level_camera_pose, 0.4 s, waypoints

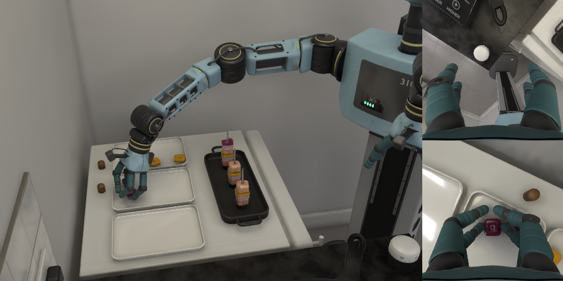R -249 809 949, -33 91 -24, -58 0 82, 6, tips 19 -13 128, 19 8 127, -19 22 130, -19 -22 130. L 380 553 700, 0 100 0, -71 0 70, 112, tips 19 66 131, 19 -66 131, -19 -66 131, -19 66 131. Base. Camera 837, -1 56 83, 100 1 0
R438702487467591476442500582006t500500500i500500500m500500500r500500500 L595638425500600500429500570112t500500500i500500500m500500500r500500500 B500500500

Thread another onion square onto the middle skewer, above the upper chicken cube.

R441697488467592476442500581005i500500499m500485495r500515496
